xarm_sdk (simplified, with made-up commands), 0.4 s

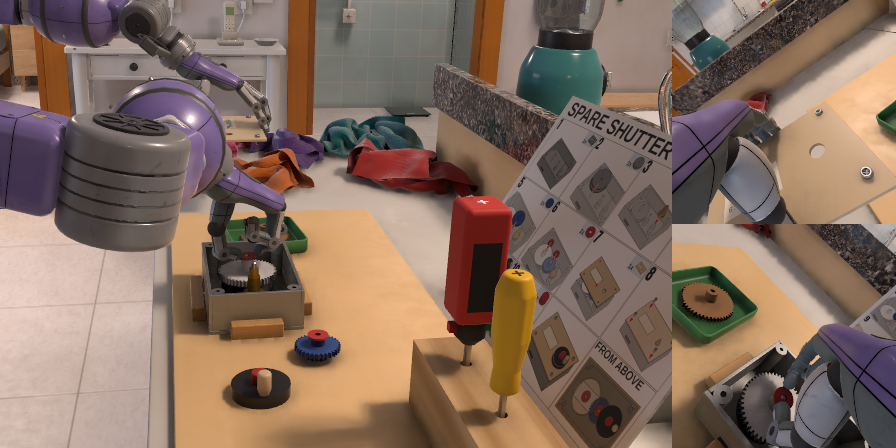R 503 56 53, 0 0 -100, 94 35 0, 8, tips 17 30 107, 18 62 108, 6 44 65, -10 42 58. L 500 430 132, 11 -4 -99, -99 0 -11, 96, tips 15 16 120, 22 -112 120, 5 -113 121, -12 -112 119. Base. Camera 414 -905 445, 19 92 -33, 98 -19 3
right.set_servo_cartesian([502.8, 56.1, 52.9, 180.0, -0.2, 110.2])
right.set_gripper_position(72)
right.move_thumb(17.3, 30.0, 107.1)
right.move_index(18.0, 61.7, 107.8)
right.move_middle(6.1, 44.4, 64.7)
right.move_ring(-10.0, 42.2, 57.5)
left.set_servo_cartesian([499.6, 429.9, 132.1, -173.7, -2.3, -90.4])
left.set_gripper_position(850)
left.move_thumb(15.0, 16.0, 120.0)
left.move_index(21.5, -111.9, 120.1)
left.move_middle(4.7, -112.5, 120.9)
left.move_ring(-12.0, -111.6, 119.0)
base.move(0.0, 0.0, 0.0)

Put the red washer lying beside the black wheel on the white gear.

right.set_servo_cartesian([502.9, 56.1, 50.9, 180.0, -0.2, 110.2])
right.set_gripper_position(50)
right.move_thumb(17.8, 30.5, 106.5)
right.move_index(18.5, 59.8, 107.3)
right.move_middle(6.1, 44.0, 65.0)
left.set_servo_cartesian([499.6, 429.9, 132.3, -173.7, -2.3, -90.4])
left.move_thumb(13.5, 7.3, 122.0)
left.move_index(21.0, -100.7, 123.2)
left.move_middle(5.1, -109.5, 121.9)
left.move_ring(-12.1, -105.6, 121.0)
base.move(-0.2, 0.0, 0.0)
